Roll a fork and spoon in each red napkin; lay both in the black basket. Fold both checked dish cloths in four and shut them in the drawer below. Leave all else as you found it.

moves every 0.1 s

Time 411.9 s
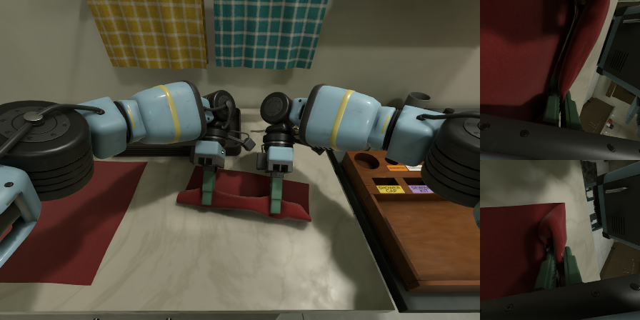C546 R524599310492562422494422438012e581548299 L488601316492562422494422438005e445546299 E500545

Re495501501 L500500500497500501500
hold
hold
hold
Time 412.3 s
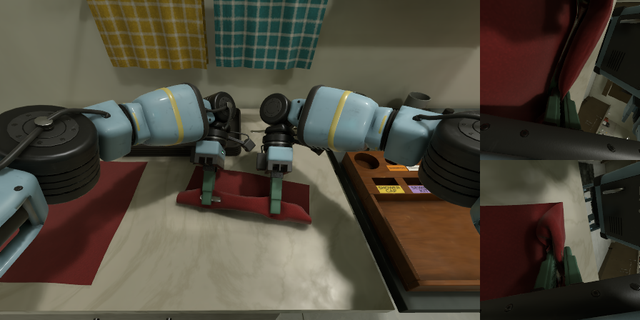C546 R524599310492562422494421438012e580548299 L487601316492561421495421439003e447547299 E500545

L501500500501501499507
hold
L500500500
hold
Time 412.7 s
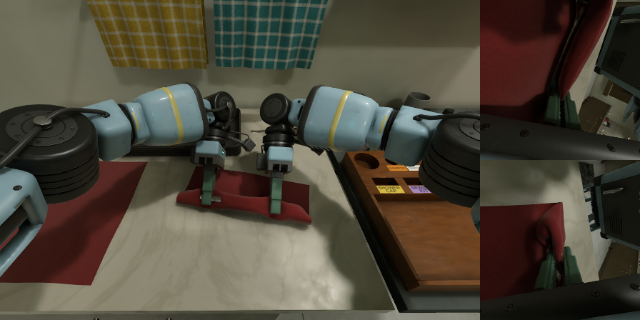C546 R524599310492562422494422438012e580548299 L487601316492561421494421439003e447547299 E500545

hold
hold
hold
hold
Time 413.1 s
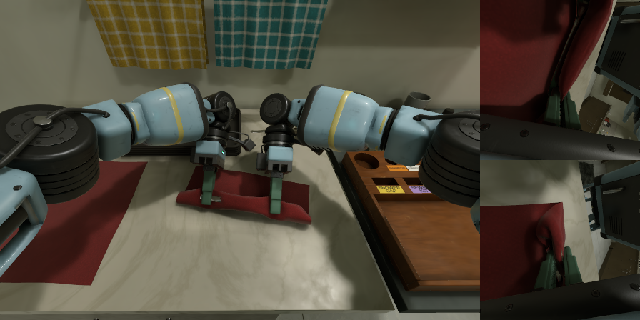C546 R524599310492562422494422438012e580548299 L487601316492561421494421439003e447547299 E500545

hold
hold
hold
hold
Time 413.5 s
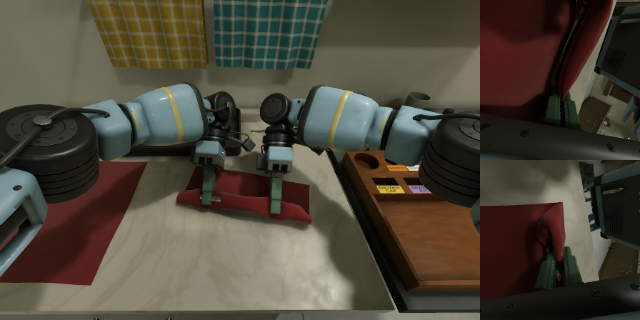C546 R524599310492562422494422438012e580548299 L487601316492561421494421439003e447547299 E500545

hold
hold
hold
hold
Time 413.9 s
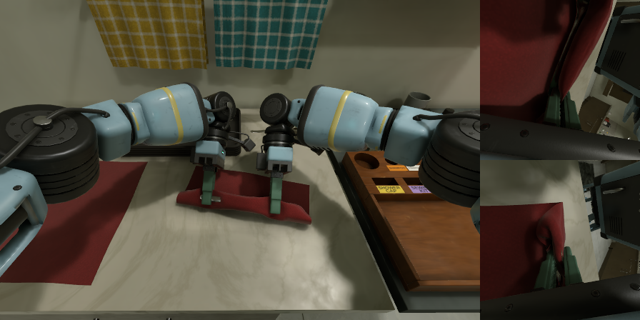C546 R524599310492562422494422438012e580548299 L487601316492561421494421439003e447547299 E500545

hold
hold
hold
hold
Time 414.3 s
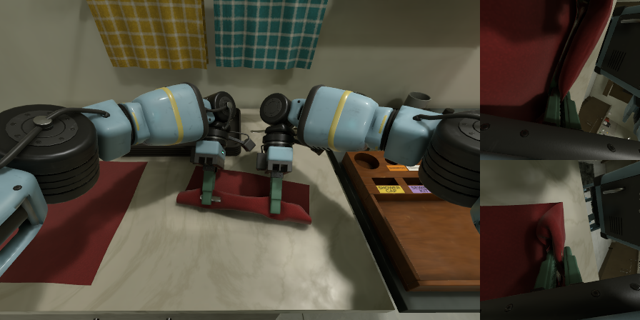C546 R524599310492562422494422438012e580548299 L487601316492561421494421439003e447547299 E500545

hold
hold
hold
hold
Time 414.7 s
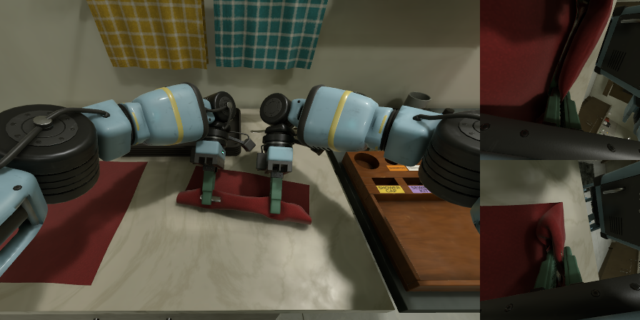C546 R524599310492562422494422438012e580548299 L487601316492561421494421439003e447547299 E500545

hold
hold
hold
hold
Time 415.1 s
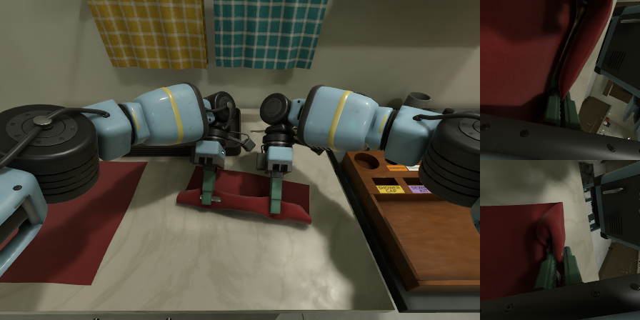C546 R524599310492562422494422438012e580548299 L487601316492561421494421439003e447547299 E500545

hold
hold
hold
hold
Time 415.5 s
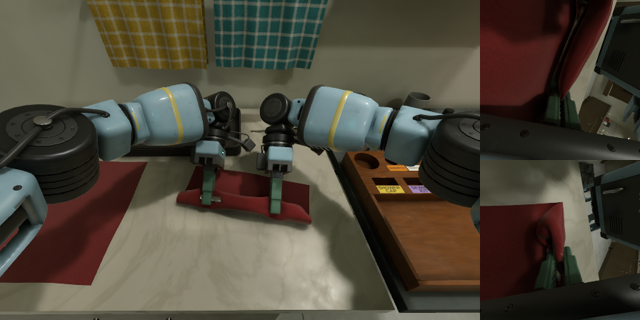C546 R524599310492562422494422438012e580548299 L487601316492561421494421439003e447547299 E500545

hold
hold
hold
hold
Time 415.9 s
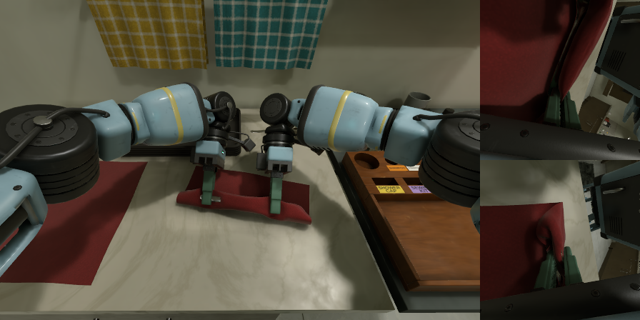C546 R524599310492562422494422438012e580548299 L487601316492561421494421439003e447547299 E500545

hold
hold
hold
hold
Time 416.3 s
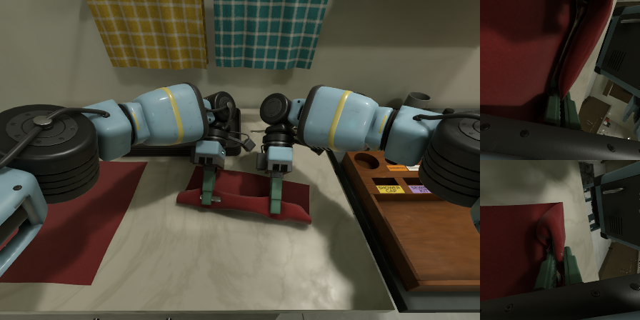C546 R524599310492562422494422438012e580548299 L487601316492561421494421439003e447547299 E500545

hold
hold
hold
hold
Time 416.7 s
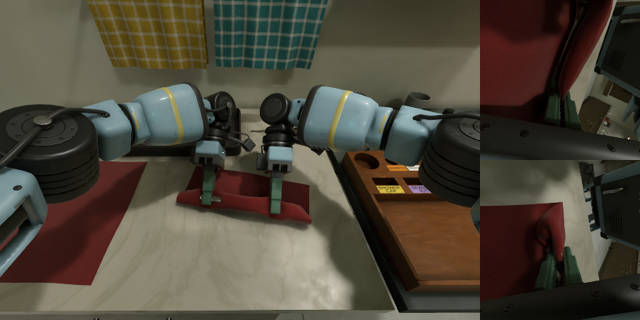C546 R524599310492562422494422438012e580548299 L487601316492561421494421439003e447547299 E500545

hold
hold
hold
hold
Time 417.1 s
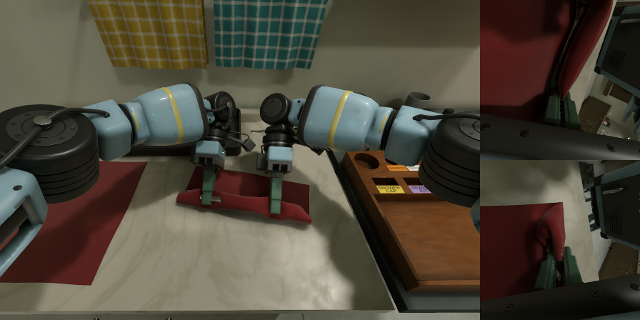C546 R524599310492562422494422438012e580548299 L487601316492561421494421439003e447547299 E500545

hold
hold
hold
hold
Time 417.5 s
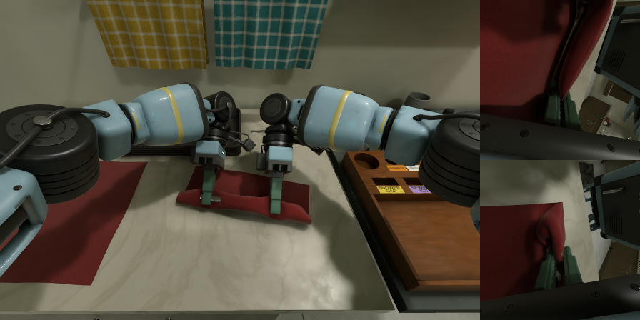C546 R524599310492562422494422438012e580548299 L487601316492561421494421439003e447547299 E500545

hold
hold
hold
hold
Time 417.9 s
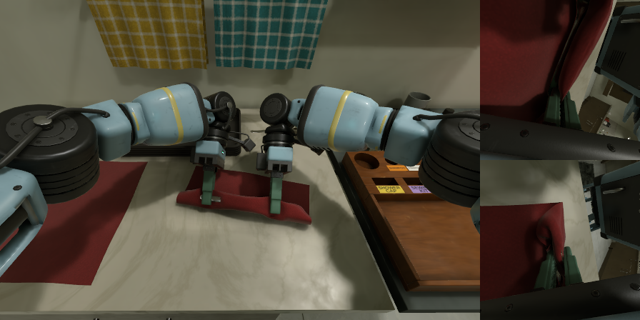C546 R524599310492562422494422438012e580548299 L487601316492561421494421439003e447547299 E500545

hold
hold
R500500500506500499500 L500501499507500499500e489487501
R500501499514500498500 L500501498514500498500
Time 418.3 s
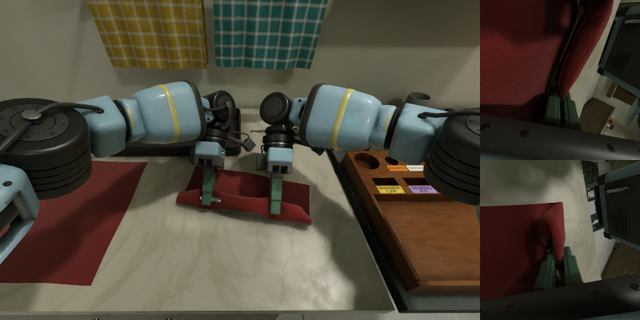C546 R524600310493567426493426433012e581547299 L487601316493566426494425434003e445545299 E500545

R500501499517500498500 L500501498518500498500
R500501499517500499500 L500501498518501498500
R500500500517500499500e514479496 L500501499517501498500
R500499500516500499500 L500501499517501498500
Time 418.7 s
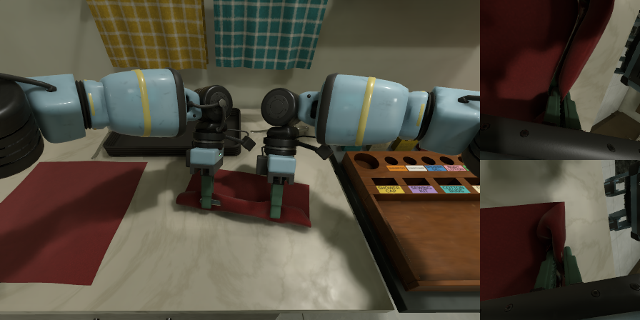C546 R524600310495584446492446416012e589539297 L488602315495584445493445417003e434535298 E500545

R499499501516500499500 L500500499517501498500
R500499501517500498500 L500500499517501498500e483478493
R500499501517500498500 L500501499517501499500
R500499501516500499500 L499500499518501499500
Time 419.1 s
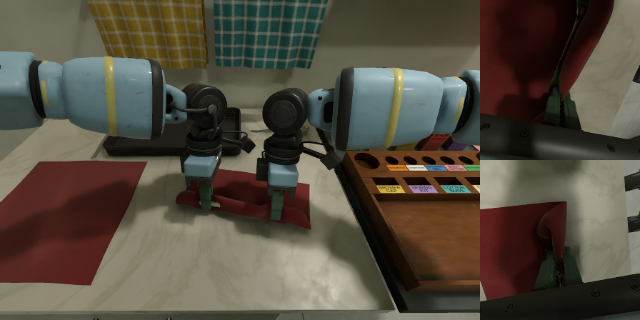C546 R524600309497595469490469405012e593531295 L488601315498595468492468406003e426526296 E500545

R499499501516500499500e504481495 L499501499517501499500
R500500501516500498500 L499503500517501500500
R500500501516500498500 L499503500517501500500
R500500501516500499500 L499504500516501500500
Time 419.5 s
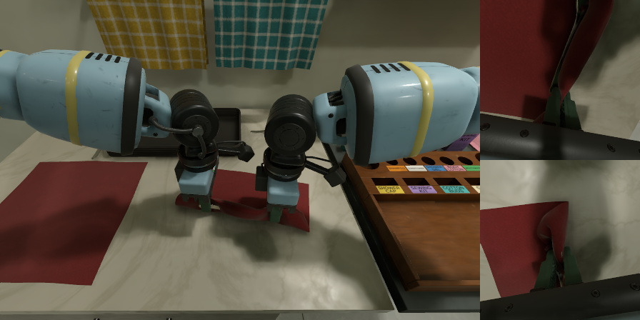C546 R524601310499600493490493401012e595524293 L488602315501600493491493401003e421519293 E500545

R500499501516500499500 L499503500516501500500
R500500501516500498500 L498503500517501500500
R499499501516500498500 L498503500517501501500e499491496
R500499501516500498500 L498502501517501501500e498497498
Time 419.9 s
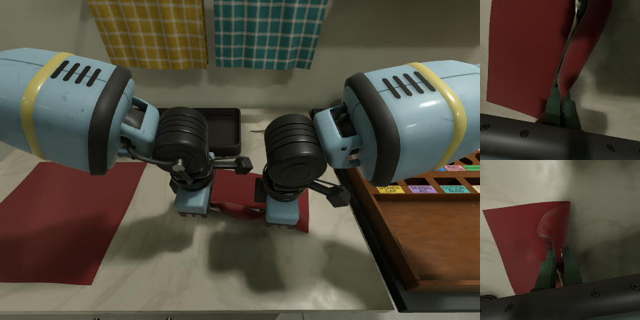C546 R524601310502598518490518402012e594519292 L488602315504599517491517402003e419514290 E500545

R500499501515500498500 L498502500517500501500
R500499500514500499508 L499502500515500501512e501502501
R500498500509500499500 L499501501510501501500
R500498501503500500521 L499500502504501502526
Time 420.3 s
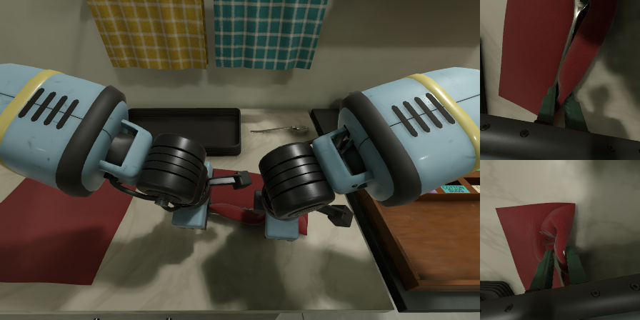C546 R523601310503594534491534407028e592516291 L488602315505594534492534406022e417515290 E500545

R500498502 L499499502
R501497501499500500507 L499498501500500502504
R501489499498500500500e502492496 L499492500498500502500
R500481496496500500500e504489494 L499485497496501502504
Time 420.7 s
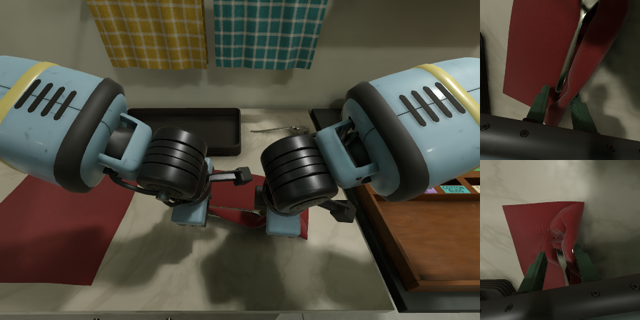C546 R524598310503595533491533406042e592514290 L488600315504595532492532406036e417514289 E500545

R500478494495500500500e506488493 L500482495496501502500
R500480495495500500500 L500484495496501501500
R500487497 L499490497
L499497499499501501500
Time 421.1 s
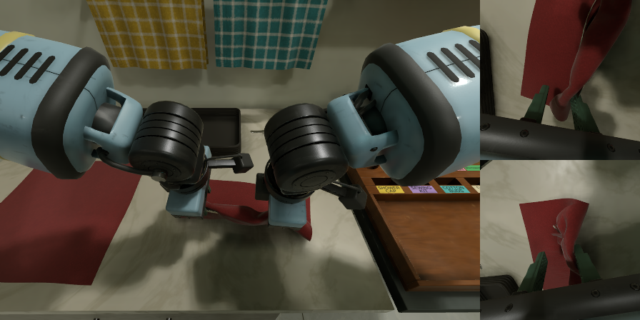C546 R524591308503596528491528404042e594510288 L488594313503596528492528404036e415511287 E500545

R500499500
hold
hold
R503500514494501501497 L499499514494502501500
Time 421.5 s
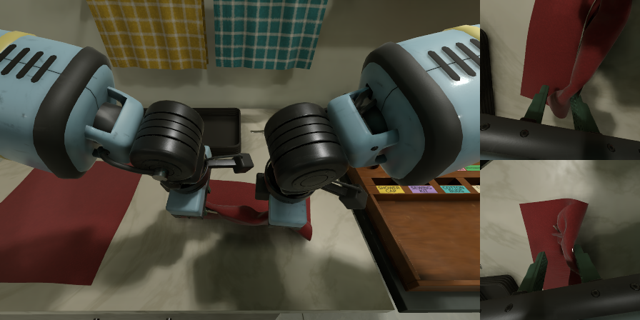C546 R524591308503596526491527404041e594510288 L487594314503596526492526404036e416511287 E500545

R507500528488502502500 L499498528489503502500
R509501535486503502497 L499498534486504502500
R509502533487503501500 L498498532487504502497
R507506529490502501496e495514507 L498502528490504501500
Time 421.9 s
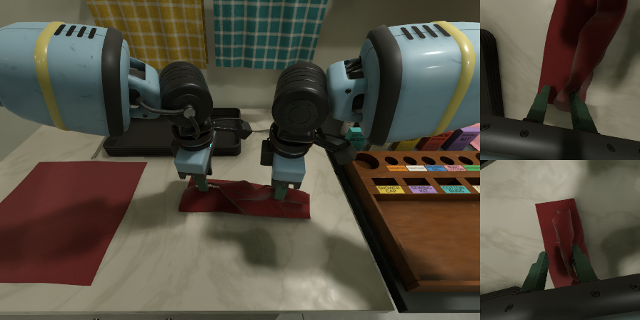C546 R527591322501600507487507401034e597517290 L487593328501600507489507401032e419517291 E500545

R505512525493501501500e493513507 L500508525494503501500
R504515523495501501500 L501511524495503500500
R504515522496501501500 L501510522496503500500
R503510514498501500500 L500506513498503500500
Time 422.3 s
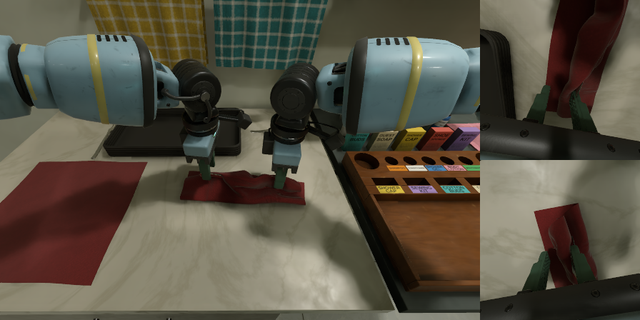C546 R528597331500600500485499401034e594523293 L487598338500600500487500401032e425523295 E500545

hold
R500501501501500500497 L500499500
hold
hold
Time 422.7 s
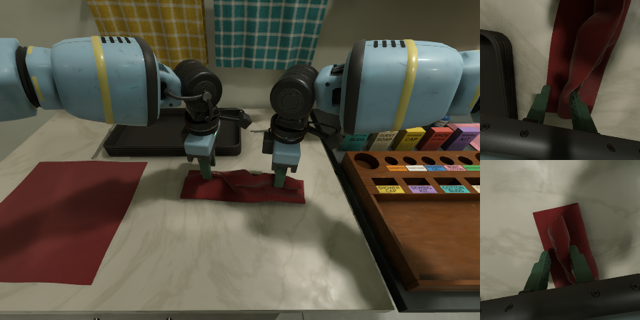C546 R528597332500600500485500401032e593524293 L487598339499600500487500401032e426524295 E500545

hold
hold
hold
hold
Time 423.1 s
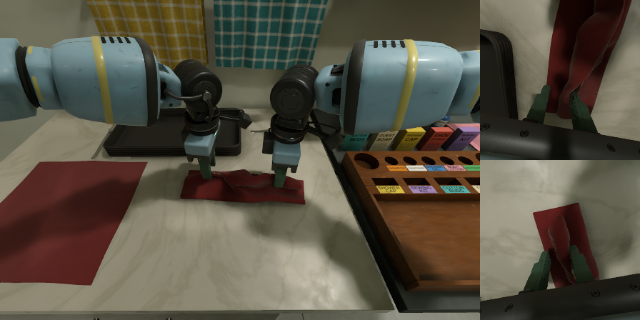C546 R528597332500600500485500401032e593524293 L487598339500600500487500401032e426524295 E500545

hold
hold
hold
R501500500
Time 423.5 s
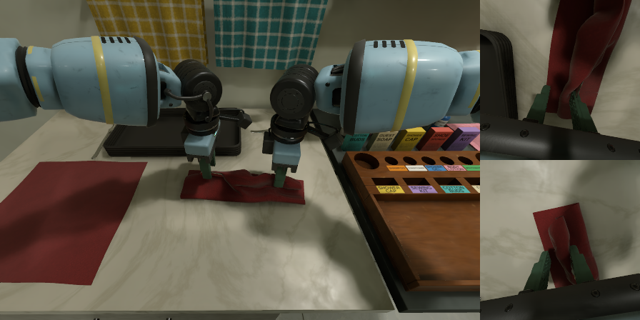C546 R528597332500600500485500401032e593524293 L487598339500600500487500401032e426524295 E500545

hold
hold
L500499499
hold
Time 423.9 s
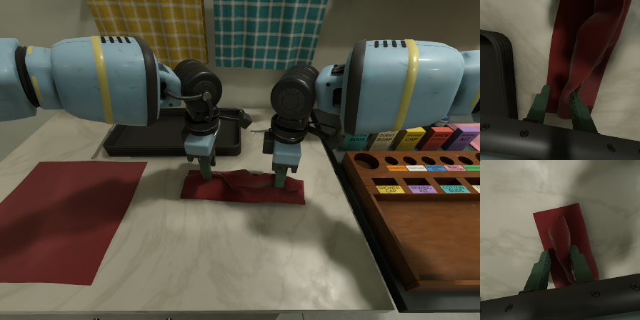C546 R529597332500600500485500401032e594524293 L487598339500600500487500401032e426524295 E500545

hold
hold
hold
hold
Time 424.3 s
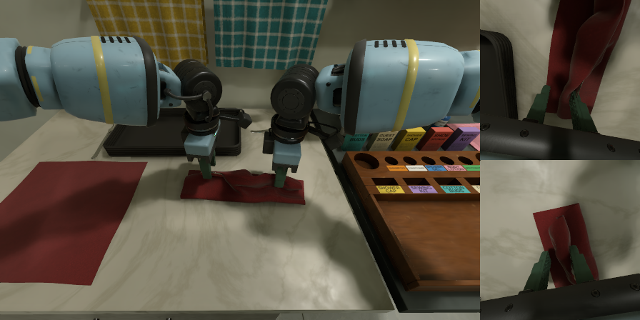C546 R529597332500600500485500401032e594524293 L487598339500600500487500401032e426524295 E500545

hold
hold
hold
hold
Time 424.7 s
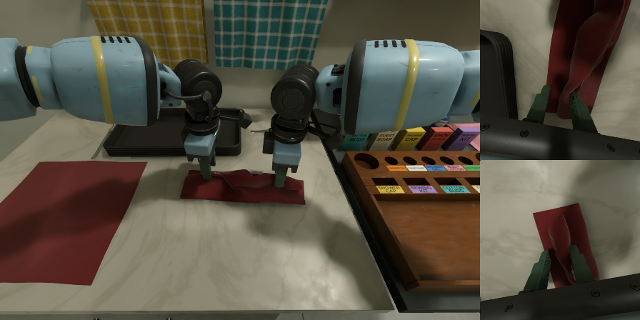C546 R529597332500600500485500401032e594524293 L487598339500600500487500401032e426524295 E500545

hold
hold
hold
hold
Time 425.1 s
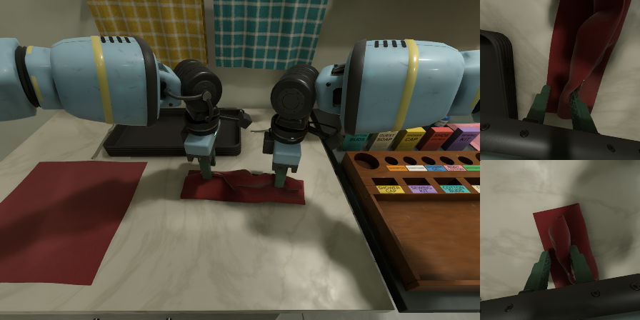C546 R529597332500600500485500401032e594524293 L487598339500600500487500401032e426524295 E500545

hold
hold
hold
hold
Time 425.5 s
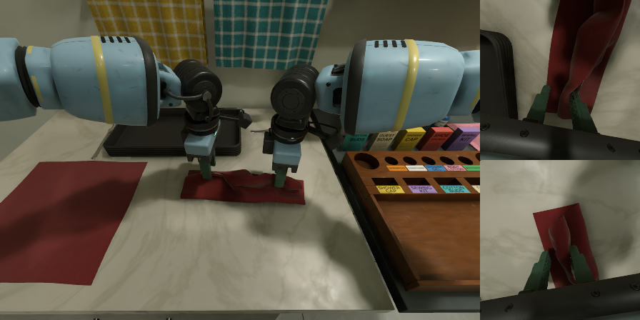C546 R529597332500600500485500401032e594524293 L487598339500600500487500401032e426524295 E500545

hold
hold
hold
hold
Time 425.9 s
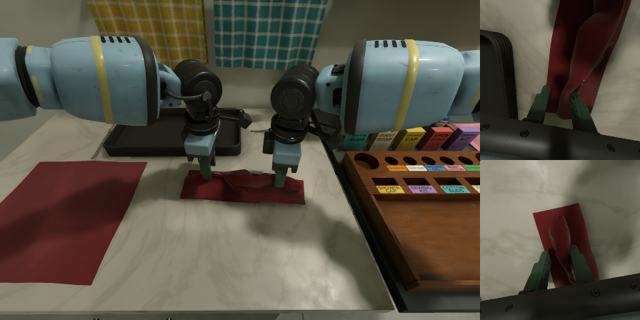C546 R529597332500600500485500401032e594524293 L487598339500600500487500401032e426524295 E500545

hold
hold
hold
hold
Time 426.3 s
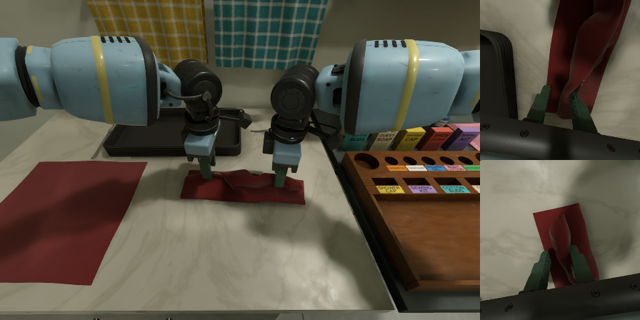C546 R529597332500600500485500401032e594524293 L487598339500600500487500401032e426524295 E500545

hold
hold
hold
hold
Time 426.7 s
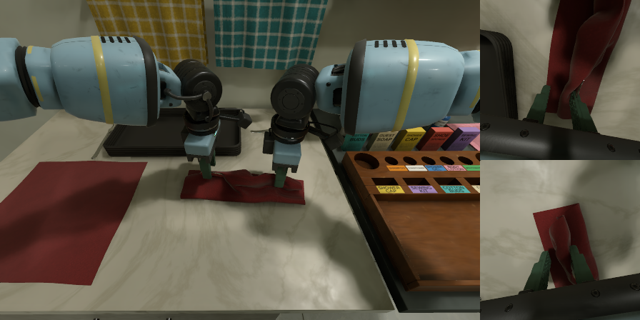C546 R529597332500600500485500401032e594524293 L487598339500600500487500401032e426524295 E500545

hold
hold
hold
hold
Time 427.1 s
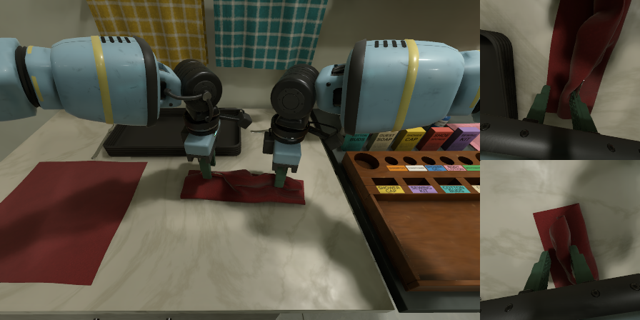C546 R529597332500600500485500401032e594524293 L487598339500600500487500401032e426524295 E500545

hold
hold
hold
R499500499500500499497
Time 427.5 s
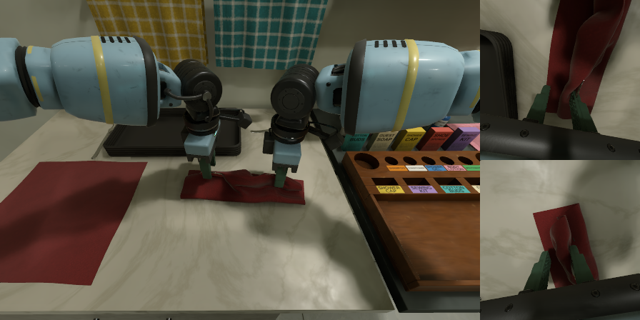C546 R529597332500600500485500401032e594524293 L487598339500600500487500401032e426524295 E500545

R499500498
R499500498500500500497
R500501498
R500501498500500500497
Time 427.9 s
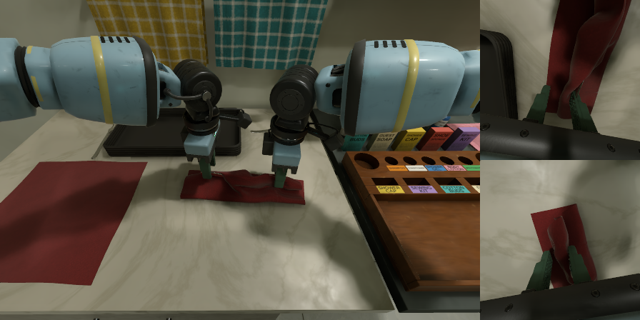C546 R528597331500600500485500401025e594524293 L487598339500600500487500401032e426524295 E500545

R499501498
R499500498500500500497
hold
R500500500500500500497
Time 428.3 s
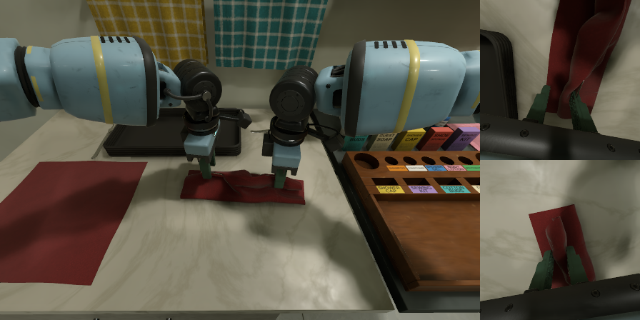C546 R528597330500600499486499401020e594524293 L487598339500600500487500401032e426524295 E500545

hold
R500500501501501500497
R500500499 L500499498
R499499492500500500500 L499498491
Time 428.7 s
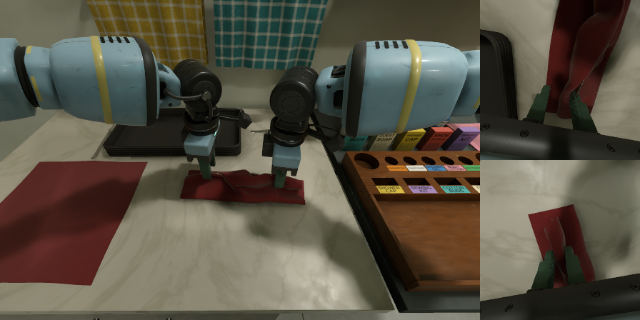C546 R528597329500600500485500401017e594524293 L487598338500600500487500401032e426524295 E500545

R498498485 L498497483e491490495
R497498481 L497497479
R497498480e504491496 L497497478
R497498481 L497497479
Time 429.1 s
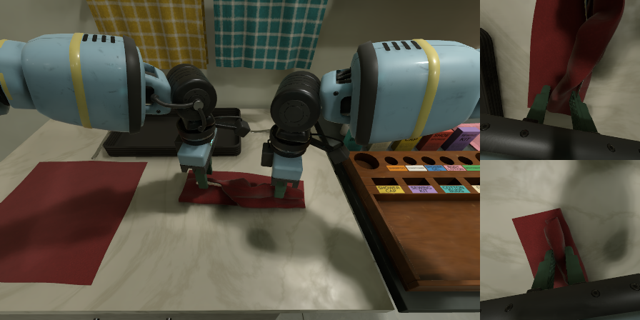C546 R527596321500600500485500401017e596521292 L486597330500600500487500401032e422521293 E500545

R497498481 L497498480
R497501481 L497500479
R497503481 L497503479
R497504481 L497504480
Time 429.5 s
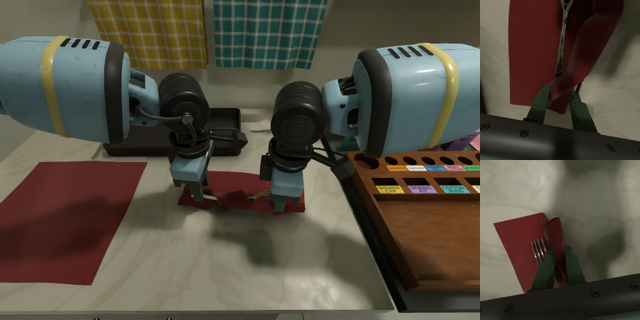C546 R526597313500600499485500401017e597520291 L484597321500600500487500401032e418519291 E500545

R497504481 L497504480
R497505481 L497505480
R497505482e499496499 L497505481
R498505487 L497505486
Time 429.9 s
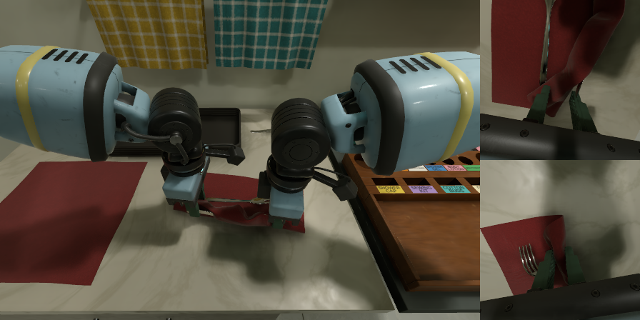C546 R524598305500600499485499401017e597519291 L483599313500600500487500401032e414518290 E500545

R499505493 L498505491
R500506496 L499506494
R500506496 L500506495
R500504497
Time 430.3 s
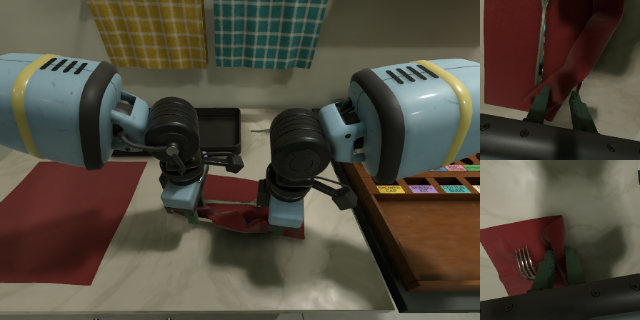C546 R524601303500600499485499401017e596520291 L483601311500600500487500401032e414519290 E500545

L500501498
hold
hold
R500500501501500500500
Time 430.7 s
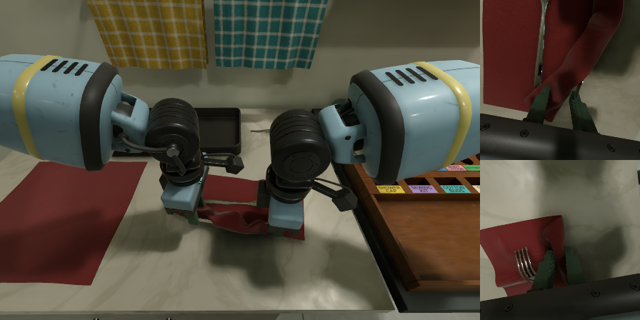C546 R524601303500600499485499401017e596520291 L483602311500600500487500401032e414519290 E500545

hold
hold
R500500500
hold
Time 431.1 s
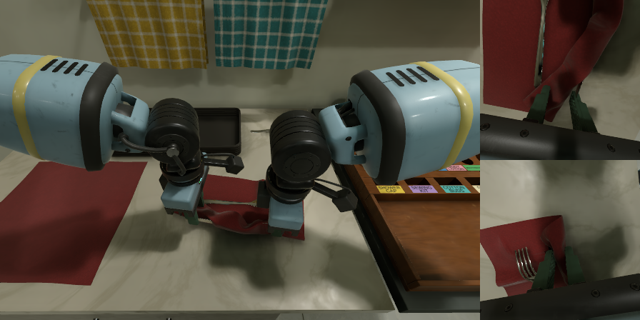C546 R524601303500600500485500401017e596520291 L483602311500600500487500401032e414519290 E500545

hold
R500500501500500500497
R500500501500500500496
hold
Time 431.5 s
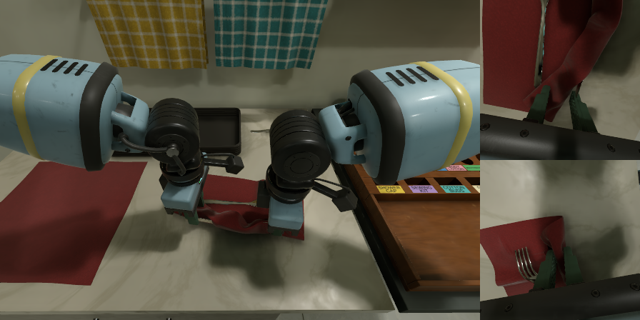C546 R524601303500600500485500401014e596520291 L483602311500600500487500401032e414519290 E500545

R500500500
R500500500500500500497
hold
hold
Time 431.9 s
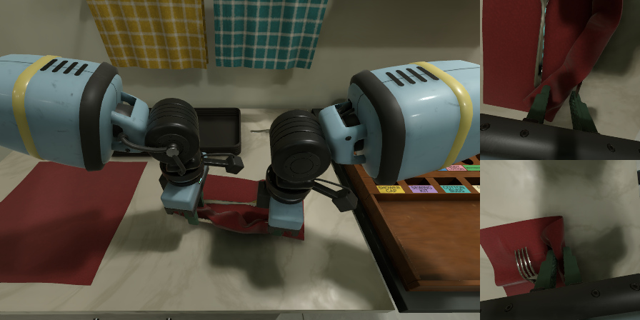C546 R524601302500600499486499401012e596520291 L483602311500600500487500401032e414519290 E500545

hold
hold
R500500500
hold
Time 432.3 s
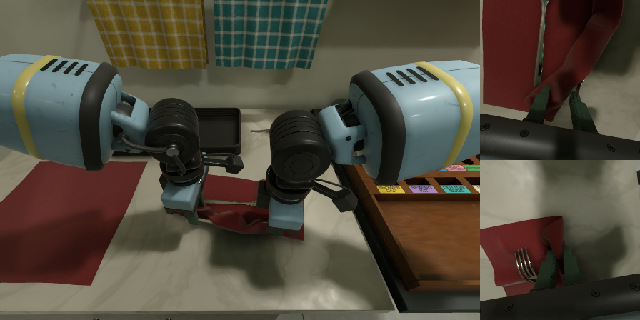C546 R524601302500600499486499401012e596520291 L483602311500600500487500401032e414519290 E500545

hold
hold
hold
L499500499
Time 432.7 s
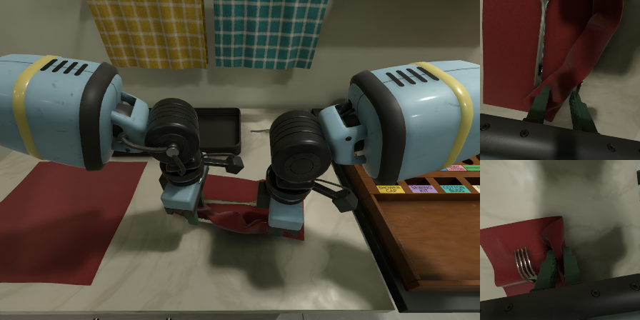C546 R524601302500600499486499401012e596520291 L483602311500600500487500401032e414519290 E500545

L496500499
L494500500e497498498
R500500501500500500497 L493500500e498498498
L494499500
